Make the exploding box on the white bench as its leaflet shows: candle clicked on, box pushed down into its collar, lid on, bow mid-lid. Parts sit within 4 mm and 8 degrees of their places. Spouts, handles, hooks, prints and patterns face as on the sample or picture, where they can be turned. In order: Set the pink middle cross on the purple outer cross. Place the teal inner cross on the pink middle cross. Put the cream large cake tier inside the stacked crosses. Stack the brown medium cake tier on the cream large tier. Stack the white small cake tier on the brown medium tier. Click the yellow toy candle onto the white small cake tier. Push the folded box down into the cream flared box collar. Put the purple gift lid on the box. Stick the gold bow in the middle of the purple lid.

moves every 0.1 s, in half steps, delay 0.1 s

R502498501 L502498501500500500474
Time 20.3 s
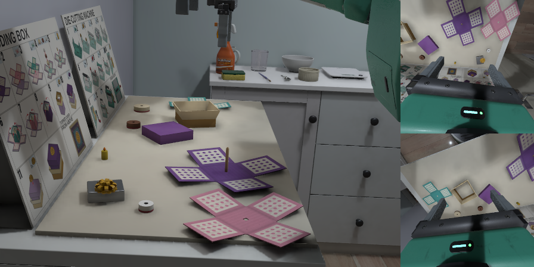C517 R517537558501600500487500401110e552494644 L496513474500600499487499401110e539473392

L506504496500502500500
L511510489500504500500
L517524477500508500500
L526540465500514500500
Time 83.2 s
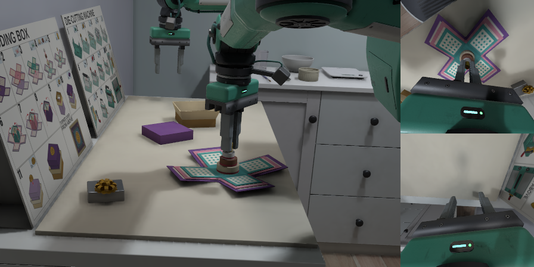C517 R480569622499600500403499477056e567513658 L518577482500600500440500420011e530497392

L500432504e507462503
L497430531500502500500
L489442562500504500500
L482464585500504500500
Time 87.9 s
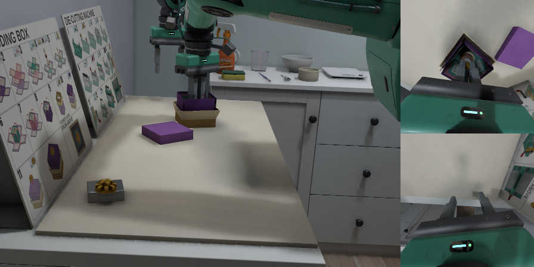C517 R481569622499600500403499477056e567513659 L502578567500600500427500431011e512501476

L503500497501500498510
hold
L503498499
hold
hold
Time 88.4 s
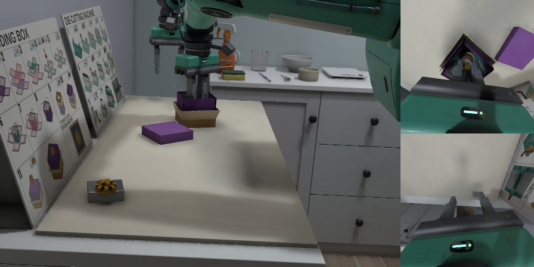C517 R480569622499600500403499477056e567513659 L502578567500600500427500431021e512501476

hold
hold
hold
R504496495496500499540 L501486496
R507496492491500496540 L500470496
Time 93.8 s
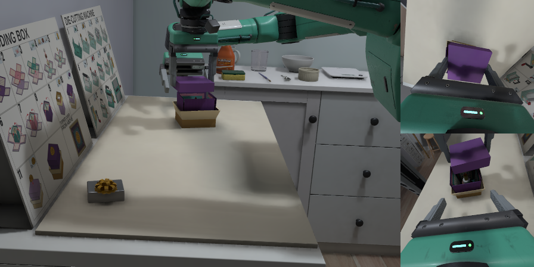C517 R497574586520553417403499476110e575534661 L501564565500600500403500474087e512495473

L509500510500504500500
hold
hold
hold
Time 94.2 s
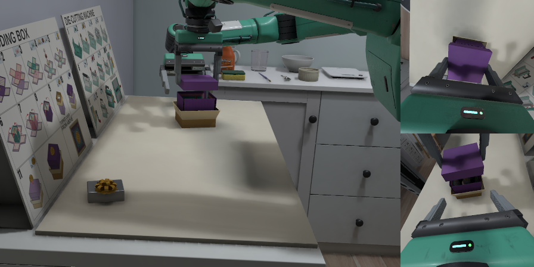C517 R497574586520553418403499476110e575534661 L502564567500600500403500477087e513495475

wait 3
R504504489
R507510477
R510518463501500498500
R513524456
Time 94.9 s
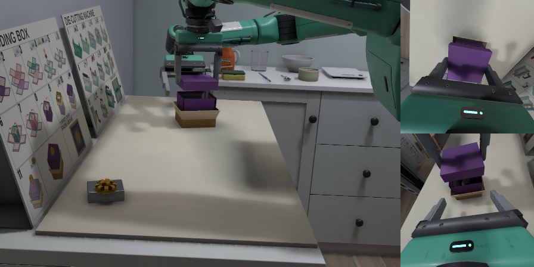C517 R497575584520553418403499476110e574535660 L502564567500600500403500477087e513495475

R511522459
R509514471
R506506485
hold
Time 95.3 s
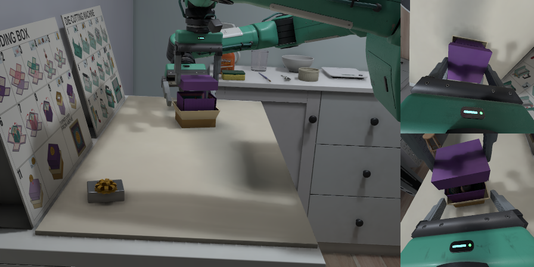C517 R499580576520553418403500476110e573538659 L502564567500600500403500477087e513495475

hold
R503498499500500500489
hold
hold
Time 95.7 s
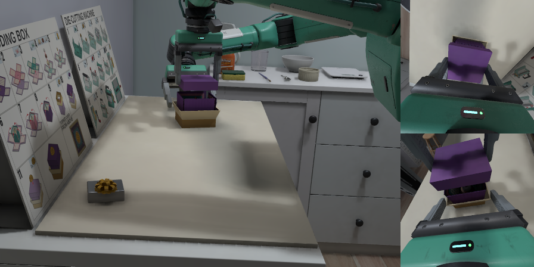C517 R499580576520553418403500476102e573538659 L502564567500600500403500477087e513495475

hold
hold
hold
L500498496505500498500
L498500493508500497500
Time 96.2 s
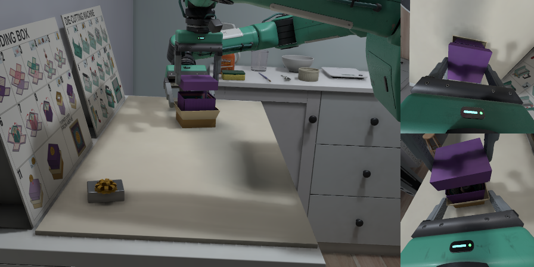C517 R499580576520553418403500476101e573538659 L502564567500600501403501477087e512496474

L497504490511500494500
L497506490516500491500
L497508490516500491500
L497510490514500492500
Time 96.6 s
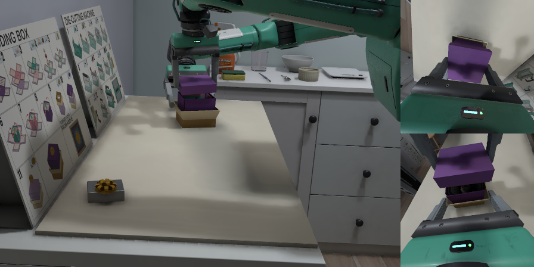C517 R499580576520553418403500476101e573538659 L501565566506599510403508477087e511499469

L501512496
L505510504
L509506510
L511502511
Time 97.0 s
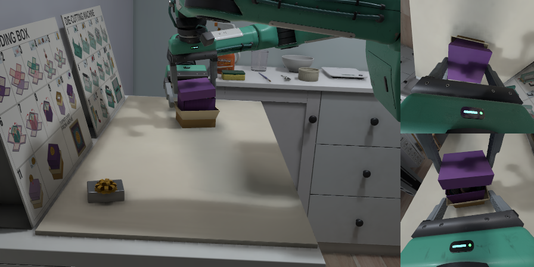C517 R499580576520553418403500476101e573538659 L501568566508599514403511478087e510503465

L509502510499500502500
L506502507497500503500
L505504504495500502500
L504506501494500504500e505490521
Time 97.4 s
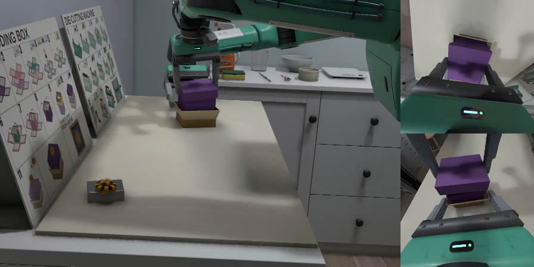C517 R499580576520553418403501476101e573538659 L502569568507599512403509477087e510503468

L503510499492500505500e505494521
L501512496492500505500e504498523
L498516493491500507500e504498523
L497514490491500507500e504500519
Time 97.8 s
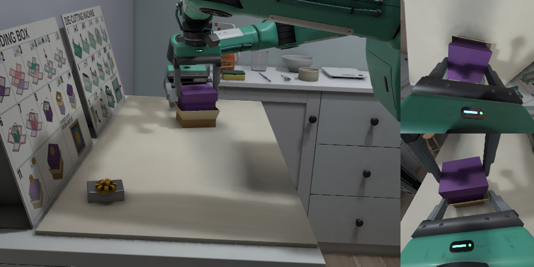C517 R499580576520553418403501476101e573538659 L502572568503600505403504477087e511501473

L500512494494500504500
L501512496
L501508498
hold
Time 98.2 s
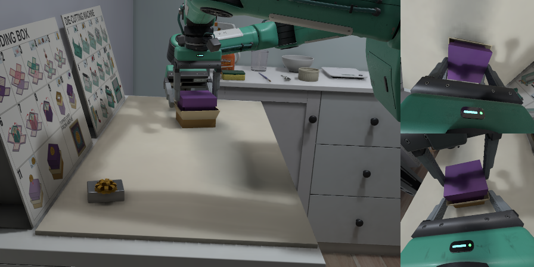C517 R499580576520553418403500476101e573538659 L502574567500600502403500477087e512501475

hold
R501498498500500500509 L501502498500500500512
L501500496
hold
hold
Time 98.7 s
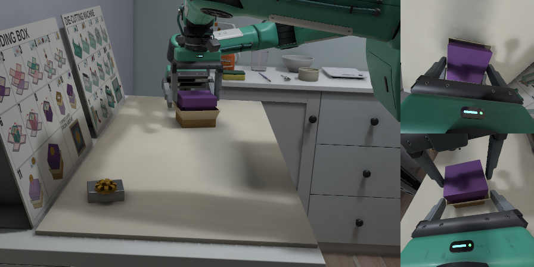C517 R499580576520553418403501476110e573538659 L502575567500600501403501477099e512501475

L503496499
hold
hold
hold
R500494506 L501486498
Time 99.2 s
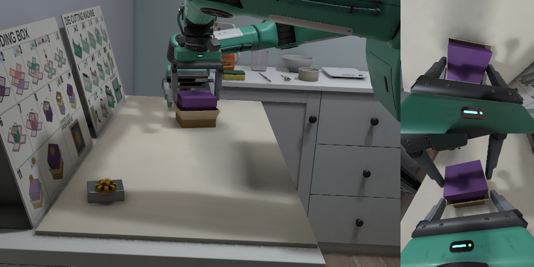C517 R499580576520553418403500476110e573538659 L502575567500600501403501477099e512501475

R496486516 L502474494
R492476531 L496462477
R492468544 L489456455500500500460
R490462550 L483466427500502500460e493480435
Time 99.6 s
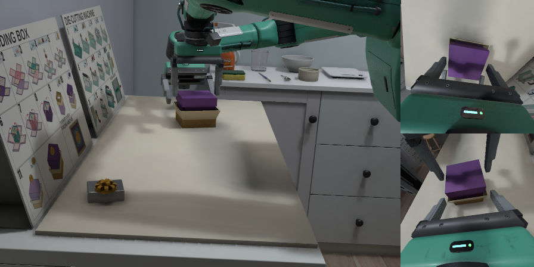C517 R498577581520553418403500476110e574536660 L501568564500600501403500477099e511497470

R488464547 L477482408500502500460e493486418
R491474535 L472492399500502500500e495494412
R497484520 L472498399e498502409
R499492508 L475500398498502499500e502502415
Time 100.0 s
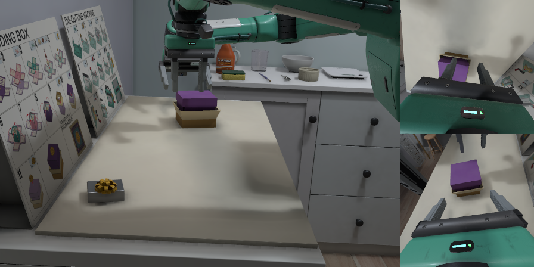C517 R496571591520553418403500476110e575533661 L495565545500600502402500478053e510495449

L475500398498504499500e507502415
L474498400e511504416
R503498497 L474500400500502500500e515506416
L474500400e519502422
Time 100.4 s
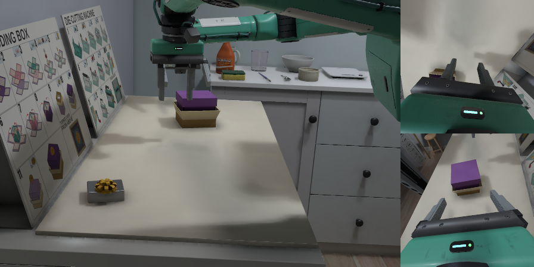C517 R495570592520553418403500476110e575533661 L489565525500600501402500480053e511495435

Re494496498 L472498399500502500500
L472496399
L475498398497502501500
L474500400497504501500
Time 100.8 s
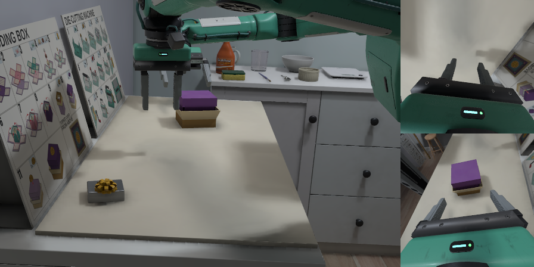C517 R496570592520553418403500476110e575532661 L482565503500600502402500482053e517495416

L474500400
L472500399500502500500e530508443
L472498399500502500500e534500444
L474498400
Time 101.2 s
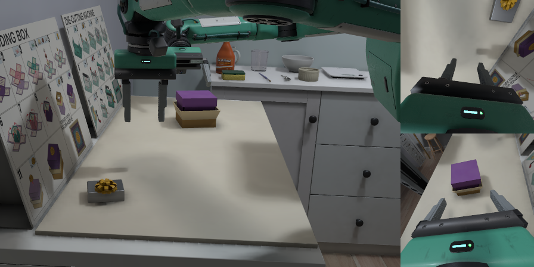C517 R495570591520553418403500476110e575532661 L475566479500600501401500484053e526497397

L476502401498502499500
L473508402497504501500
L472516406
L479528419e521514474
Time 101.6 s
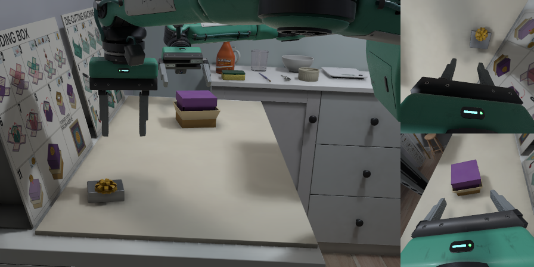C517 R495570591520553418403500476110e575532661 L469566459500600501401500486053e532500389

L485538439e513516483
L491534462e505512493
L496524481e497510501
R502498501 L498508493
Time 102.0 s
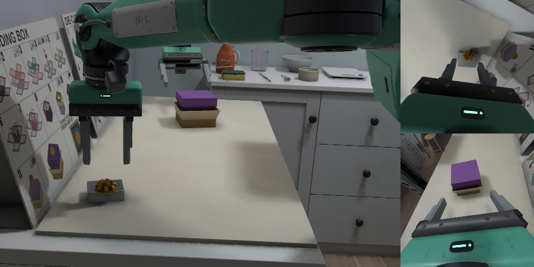C517 R495570591520553418403500476110e575532661 L465574445500600501401500486053e535503384

hold
hold
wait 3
R502498501 L504498501
L503498503
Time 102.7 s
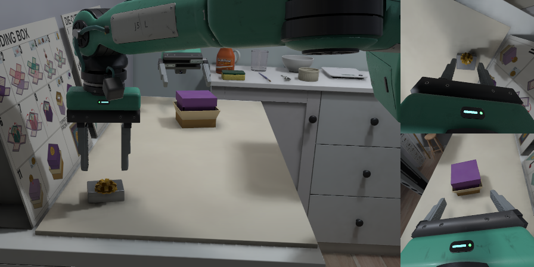C517 R495570591520553418403500476110e575532661 L465575445500600500401500486053e535504384

R502498501
hold
hold
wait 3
L502506501
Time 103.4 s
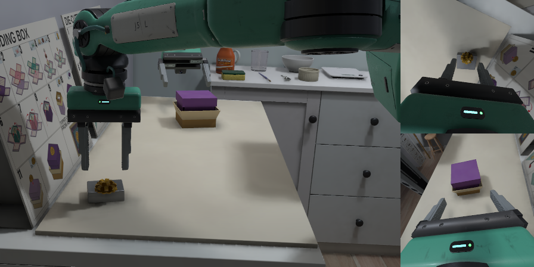C517 R495570592520553418403500476110e575532661 L465575445500600500401500486053e535504384

L503516499
L503526499
L503530499
L502526501500502500500
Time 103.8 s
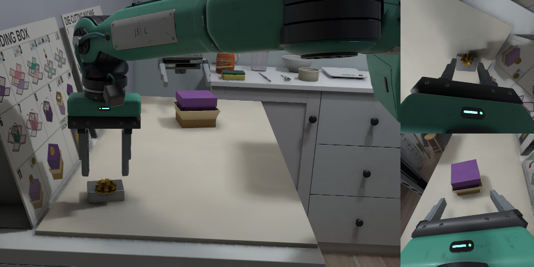C517 R495570592520553418403500476110e575532661 L465579445500600500401500486053e535505384

L502518501
L503510499500500500500
L503504499
hold
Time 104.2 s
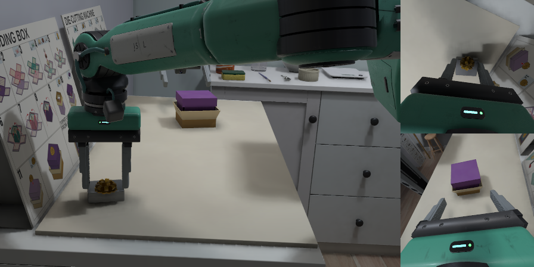C517 R495570592520553418403500476110e575532661 L465583445500600500401500487053e534507385

hold
L502498501500500500480
hold
hold
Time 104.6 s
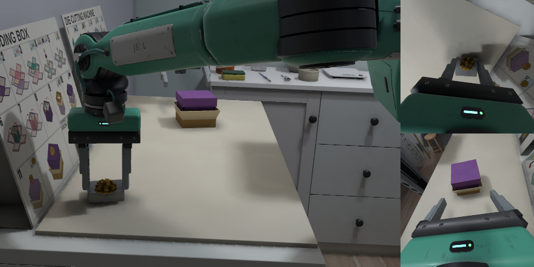C517 R495570592520553418403500476110e575532661 L465584445500600500401500487042e534507385

hold
hold
L503498499500500500497
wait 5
L503498497
hold
hold
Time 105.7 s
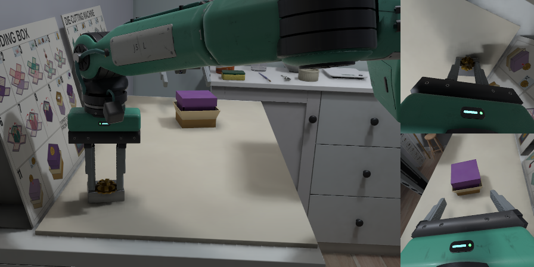C517 R495570592520553418403500476110e575532661 L465584445500600500401500487034e534507385

hold
L502486501
L502472501
L502448501e499478504
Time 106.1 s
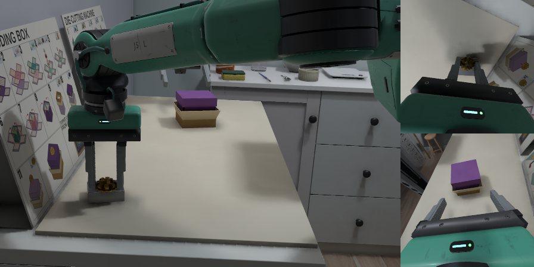C517 R495570592520553418403500476110e575532661 L465582445500600500401500487034e535507385

L503430508e501472503
L512430537e490472515
L521444568e479474528
L528466590e467482541
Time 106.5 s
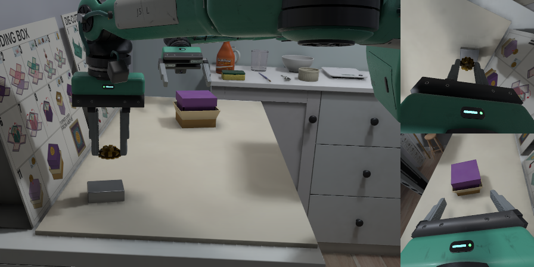C517 R495570592520553418403500476110e575532661 L467568450500600500401500487034e535502385

R502500501 L531486599e462490548
L532496600e460494553
L532498600e462494556
L532498600e462492560
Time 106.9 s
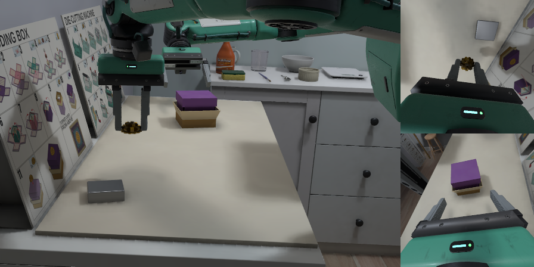C517 R495570592520553418403500476110e575532661 L474566475500600500401500487034e526498397

L532498602e459498568
L532500602e464496567
L532500600e466494573
L531498599e467500575
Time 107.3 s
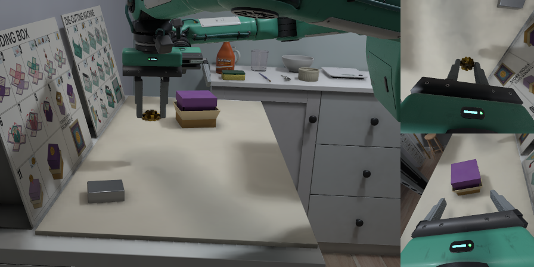C517 R495570592520553418403500476110e575532661 L480566495500600500401500487034e520496409

L531496599e469498582
L531498599e472500584
L532498600e476502585
L531498598502498501500e481504585
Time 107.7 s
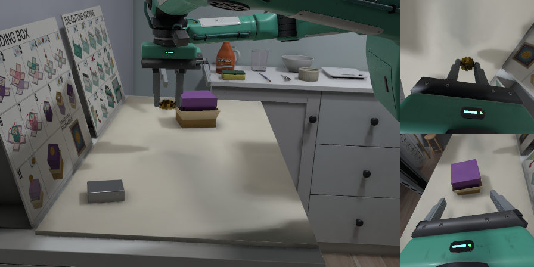C517 R495570592520553418403500476110e575532661 L487566517500600499401500487034e513495426

L531498598e485502590
L531500599e489502596
L531498599e493506596
L531498598e498508595
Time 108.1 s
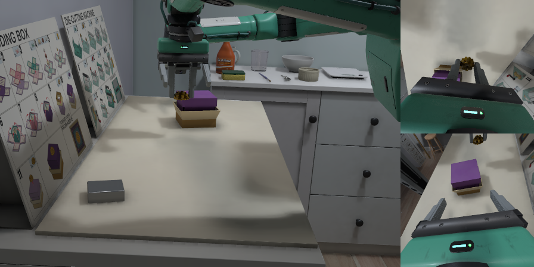C517 R495570592520553418403500476110e575532661 L494566540500600500401500486034e510495446

L532498596e503508593
L528498588e507508588
L525498576e509510576
L516498553e508508557
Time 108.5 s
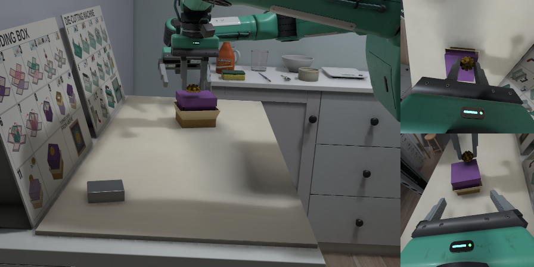C517 R495570592520553418403500476110e575532661 L500566561500600500401500486034e511496467

L510498530
L506498511
hold
hold
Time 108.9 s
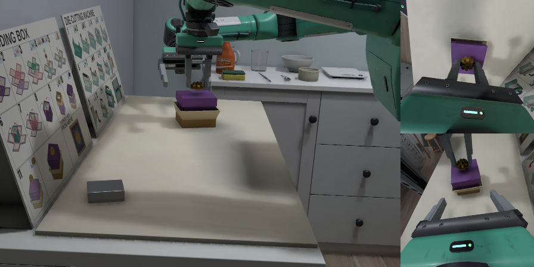C517 R495570592520553418403500476110e575532661 L502566567500600500401500486034e512497475

hold
hold
hold
L500498496
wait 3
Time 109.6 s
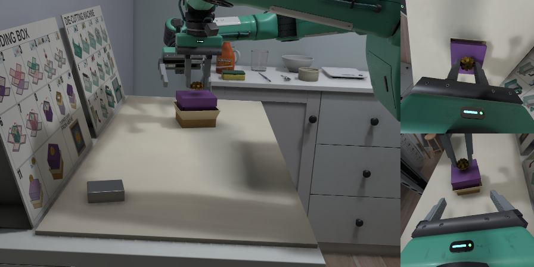C517 R495570592520553418403500476110e575532661 L502566567500600500401500486034e512497474

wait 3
L502506501
L502514501500502500500
L500518500
L501516498
L503512499
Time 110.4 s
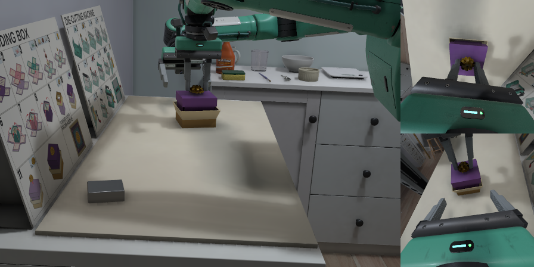C517 R495570592520553418403500476110e575532661 L502569567500600500401500487034e512499475

L503506499
L503506499
hold
hold
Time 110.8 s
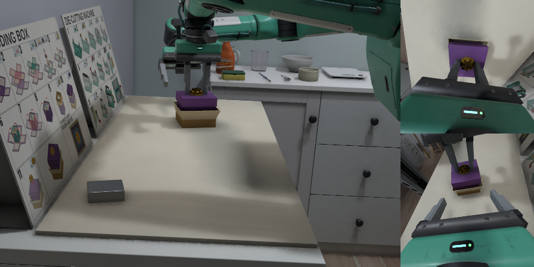C517 R496570592520553418403500476110e575532661 L502570567500600500401500487034e512499475

L503502499500500500513
L503498499
hold
hold
hold
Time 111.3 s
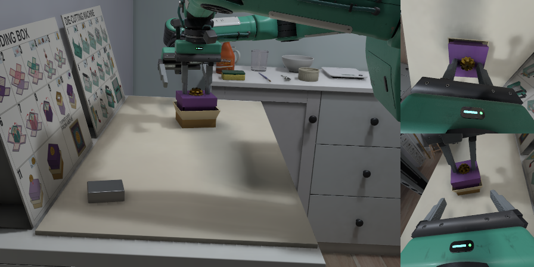C517 R495570592520553418403500476110e575532661 L502570568500600500401500487047e512500475

hold
hold
L501490496
L501480496
L503464499
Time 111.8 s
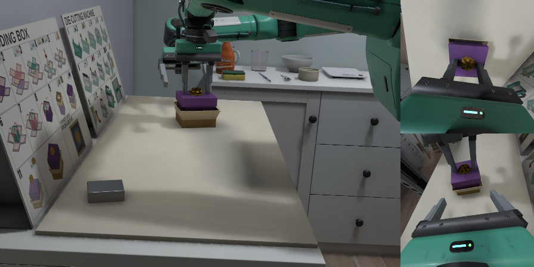C517 R495570592520553418403500476110e575532661 L502569568500600500401500487047e512499475

L503452499e505476504
L501448496e506472502
L501448498
L501460498
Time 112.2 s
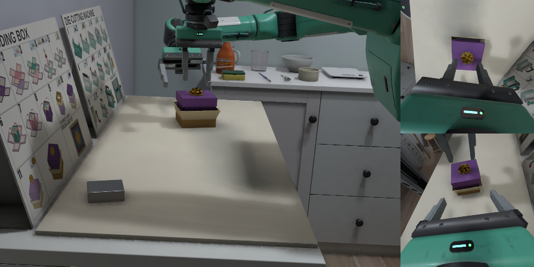C517 R495570592520553418403500476110e575532661 L502560568500600500401500487047e513494475

L501476496
L503490497
hold
hold
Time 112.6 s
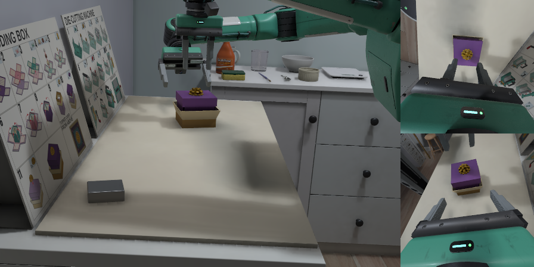C517 R495570592520553418403500476110e575532661 L502554567500600500401500487047e513491474

hold
hold
hold
hold
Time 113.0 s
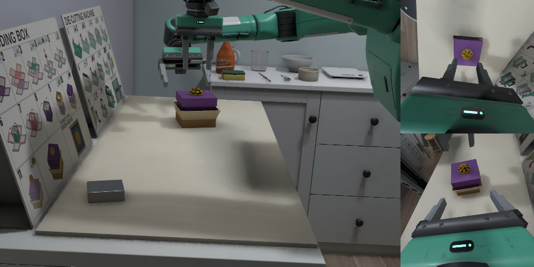C517 R495570592520553418403500476110e575532661 L502554568500600500401500487047e513491474

hold
hold
hold
hold
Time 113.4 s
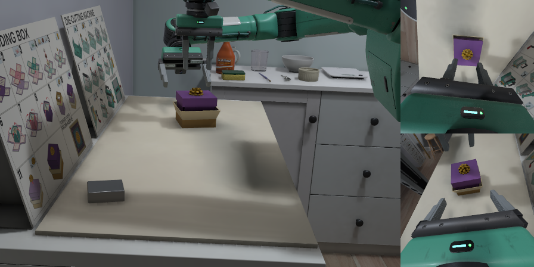C517 R495570592520553418403500476110e575532661 L502554568500600500401500487047e513491474

done
